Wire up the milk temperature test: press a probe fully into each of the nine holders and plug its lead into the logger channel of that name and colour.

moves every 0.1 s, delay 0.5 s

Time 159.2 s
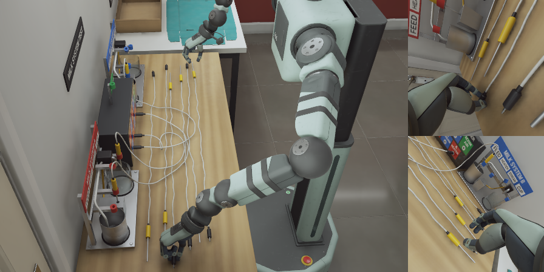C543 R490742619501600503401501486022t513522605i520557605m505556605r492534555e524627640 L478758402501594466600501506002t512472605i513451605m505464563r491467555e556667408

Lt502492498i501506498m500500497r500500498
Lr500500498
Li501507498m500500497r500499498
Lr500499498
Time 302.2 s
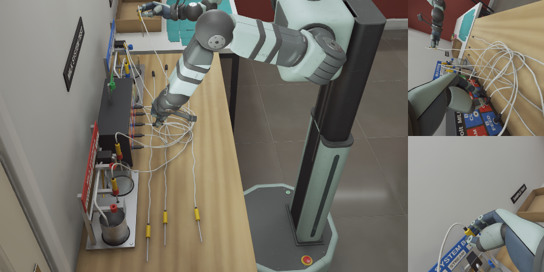C543 R437696627416507446446498584007t513529604i521549606m505549605r491536547e528643647 L460731507467594496509499400000t513467604i513449606m506464555r492468549e505623467

hold
hold
hold
hold
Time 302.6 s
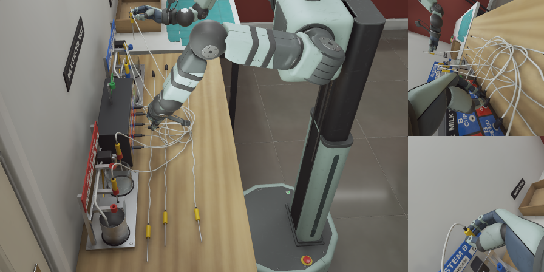C543 R431698627414501449449501586007t513529604i521549606m505549605r491536547e521648643 L456736510466594498507500400000t513467604i513449606m506464555r492468549e502631469

hold
R503498499 L502498499
R503498498
R502498498 L502499498
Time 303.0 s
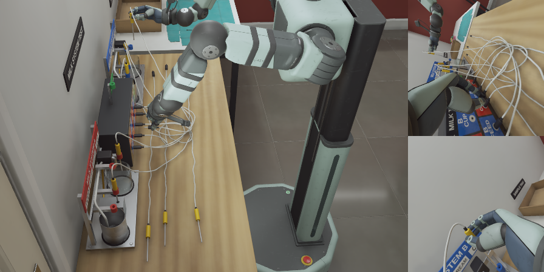C543 R431698627414502449449501586007t513529604i521549606m505549605r491536547e521648643 L456736510466594498507500400000t513467604i513449606m506464555r492468549e502631469

hold
hold
hold
R497506500501500500500i497490496 L488501498500498500500
R492513500502500499500 L477502497500496500500
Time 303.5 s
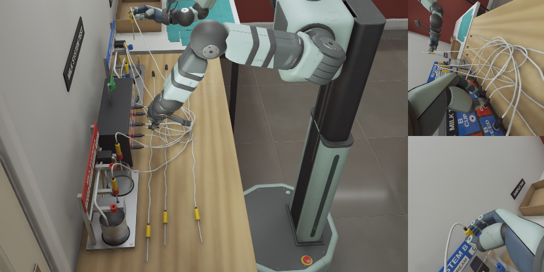C543 R431698627414502449449501586007t513529604i521549606m505549605r491536547e521648643 L457736510466594498507500400000t513467604i513449606m506464555r492468549e502631469

R491513500 L480502498500497500500
R494509500 L487501499500498500500
R498506500 L492500499
R499506499 L495499499
